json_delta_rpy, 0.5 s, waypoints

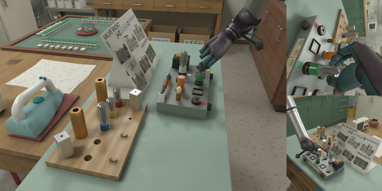R 444 -302 133, 57 -18 -80, 31 95 0, 21, tips 14 29 124, 23 65 125, 6 65 125, -10 43 56, -22 42 51. Base. Camera 476 513 525, 21 -80 -56, -97 -24 -1

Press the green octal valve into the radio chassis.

{"arm": {"position": {"x": -1.2, "y": 0.1, "z": -15.9}, "rotation": {"roll": -0.1, "pitch": 0.3, "yaw": -1.6}, "grip": 0.06, "thumb": {"thumb_x": 3.4, "thumb_y": 28.0, "thumb_z": -11.1}, "index": {"index_x": -1.7, "index_y": -12.9, "index_z": -4.1}, "middle": {"middle_x": -0.1, "middle_y": -15.9, "middle_z": -8.0}, "ring": {"ring_x": -0.1, "ring_y": 0.2, "ring_z": -0.2}, "little": {"little_x": 0.3, "little_y": 0.0, "little_z": 0.0}}, "base": {"forward": -0.1, "left": -0.1, "turn_left": 0.0}}
